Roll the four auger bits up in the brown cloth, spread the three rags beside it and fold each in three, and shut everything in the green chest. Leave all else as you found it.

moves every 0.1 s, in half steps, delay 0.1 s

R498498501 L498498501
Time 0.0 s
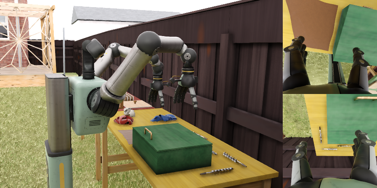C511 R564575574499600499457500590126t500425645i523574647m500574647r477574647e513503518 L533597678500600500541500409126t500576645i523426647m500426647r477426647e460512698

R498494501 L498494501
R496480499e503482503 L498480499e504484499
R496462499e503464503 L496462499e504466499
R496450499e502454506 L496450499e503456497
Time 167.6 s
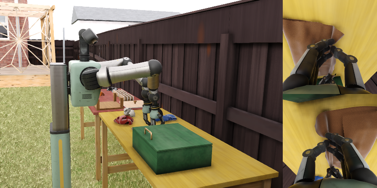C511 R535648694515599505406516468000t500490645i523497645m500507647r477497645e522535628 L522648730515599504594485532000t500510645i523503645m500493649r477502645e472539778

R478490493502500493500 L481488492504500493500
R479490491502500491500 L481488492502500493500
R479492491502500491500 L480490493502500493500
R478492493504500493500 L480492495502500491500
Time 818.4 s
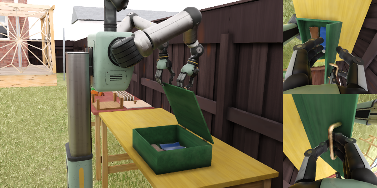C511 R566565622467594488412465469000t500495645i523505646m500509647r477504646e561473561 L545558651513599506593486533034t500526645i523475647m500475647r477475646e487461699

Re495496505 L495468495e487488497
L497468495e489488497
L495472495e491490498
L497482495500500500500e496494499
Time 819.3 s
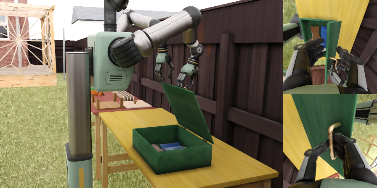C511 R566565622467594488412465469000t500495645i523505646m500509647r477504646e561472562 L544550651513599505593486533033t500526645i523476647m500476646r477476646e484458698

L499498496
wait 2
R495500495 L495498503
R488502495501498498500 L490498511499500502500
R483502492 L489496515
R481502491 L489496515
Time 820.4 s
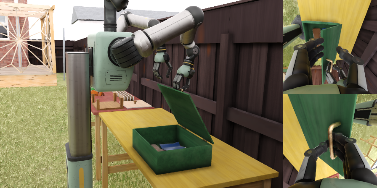C511 R559568620470595489411468468000t500495645i523505646m500509647r477504646e564473556 L541550657511599504594488533033t500526645i523476647m500476646r477476646e478461703

R467512486501500498500 L489498515501500502500
R465514486 L489498515
R465516484501502498500 L489496515499500502500
R465518484501500498500 L488496516
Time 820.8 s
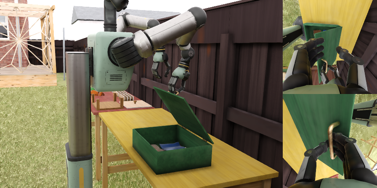C511 R552571618471595490410470468000t500495645i523505646m500509647r477504646e566474553 L539549661510599503594490533033t500526645i523476647m500476646r477476646e475462705

R462520483501500498500 L488496516
R461522485501500498500t500510495i500496498m500493497r500496498 L489496513501500502500e488500503
R462524483501500498500t500517490i500492496m500489495r500492496 L489496513e490498503
R462526483501500498500t500520488i500491495m500487494r500490495 L489496513499500502500e489502505
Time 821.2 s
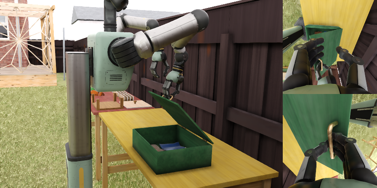C511 R544577615474596491410472467000t500496644i523503646m500509647r477503645e568478551 L536549665509600503594491533033t500526645i523476647m500476646r477476646e471463707

R462528483501500498500 L489496515e489506507
R461530483501500496500t500518490i500495498m500487495r500494498 L489496515501500502500
R461530483501500496500t500517490 L488496516501500502500
R463532485501500498500 L487498514
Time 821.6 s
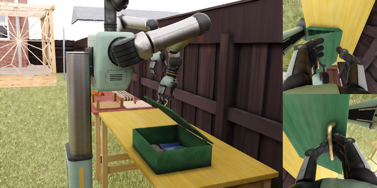C511 R537584612476597491409475467000t500498643i523500644m500510647r477499644e570482552 L534548669507600502594493533033t500526645i523476647m500476646r477476646e468464709

R465534484503500497500r500496498 L489502513
R465536484503500495500e501518512 L489504513501500502500
R467536486e498516517 L491506513
R468536488501500498500 L491506515
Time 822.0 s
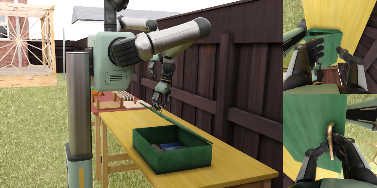C511 R530593609479597492408477467000t500498643i523500644m500510647r477499644e570486554 L533550673506600502594494533033t500526645i523476647m500476646r477476646e466466710

R470536489501500498500r500496498 L491506515
R472538489501500496500 L491508513500500500500
R474538488503500495500 L489508513
R477538490 L489508513499500502500
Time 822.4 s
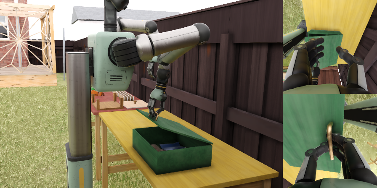C511 R524602607481598493408480467000t500498643i523499644m500510647r477498644e571492558 L531552677506600502594494533033t500526645i523476647m500476646r477476646e463469712

R479536491501500498500 L491506513
R479536491501500496500m500486494 L493506512
R481534492 L491508513
R483534492501500498500 L491508513
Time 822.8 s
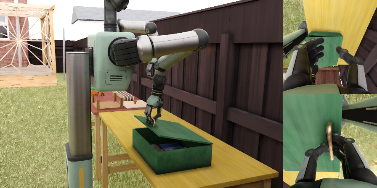C511 R521610606483598494407482467000t500498643i523499644m500510647r477498643e571498561 L530554680505600501594495533033t500526645i523476647m500476646r477476646e461472714

R486532493501500498500 L489508513
R488528493501500498500 L491506513501500502500
R488526495501500498500 L491506515
R490524494501500498500 L491506513
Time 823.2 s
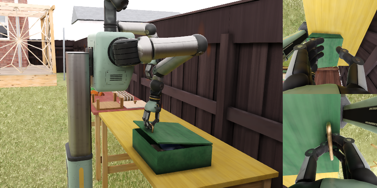C511 R518617605485599495407484467000t500498643i523498643m500510647r477497643e570504564 L528556684504600501594496533033t500526645i523476647m500476646r477476646e460474715

R493520496 L491508513e492504502
R493516496501500498500e496508509 L491508513
R495512495 L491506513500500500500
R495510497 L491506513
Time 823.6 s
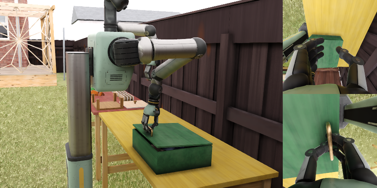C511 R517622605486599495407485467000t500498643i523498643m500510647r477497643e570507566 L527558688504600501594496533033t500526645i523476647m500476646r477476646e457475716

hold
L498498499501500502500
hold
L497498497
